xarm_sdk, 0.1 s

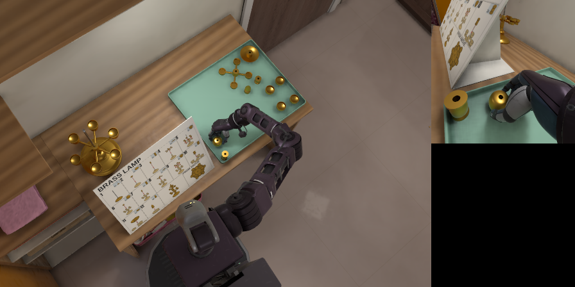R 394 -318 25, -29 31 -91, 72 69 0, 24, tips 13 13 104, 13 62 105, 5 37 62, -9 34 55, -18 33 50. Base. Camera -15 79 1688, 23 -22 -95, -54 -84 6
arm.set_servo_cartesian([394.4, -318.0, 24.9, 179.9, -25.1, 134.0])
arm.set_gripper_position(251)
arm.move_thumb(12.8, 12.7, 104.3)
arm.move_index(12.6, 61.7, 105.3)
arm.move_middle(5.1, 36.6, 61.9)
arm.move_ring(-8.7, 33.9, 54.9)
arm.move_little(-18.1, 32.6, 50.0)
base.move(0.0, 0.0, 0.0)

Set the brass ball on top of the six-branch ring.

arm.set_servo_cartesian([394.3, -318.3, 25.1, 179.9, -25.1, 134.0])
arm.set_gripper_position(83)
arm.move_thumb(14.9, 38.2, 98.3)
arm.move_index(15.8, 38.1, 97.9)
arm.move_middle(5.1, 36.6, 59.3)
arm.move_ring(-8.7, 33.9, 51.9)
arm.move_little(-17.2, 33.4, 48.3)
